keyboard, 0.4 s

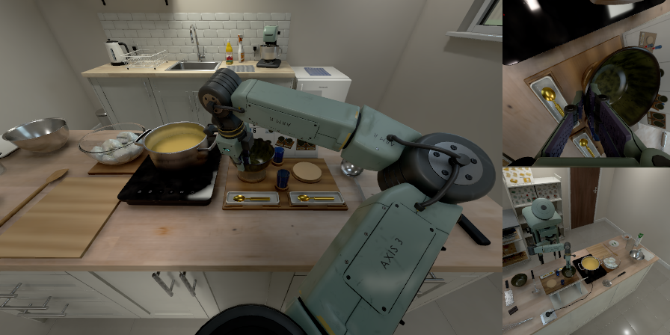R -28 354 436, 12 95 27, 39 -30 87, 8. Base. Head 0 40. Camera 459, 0 64 76, 100 0 0

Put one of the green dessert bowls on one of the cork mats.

> d1 f16 s1 x7
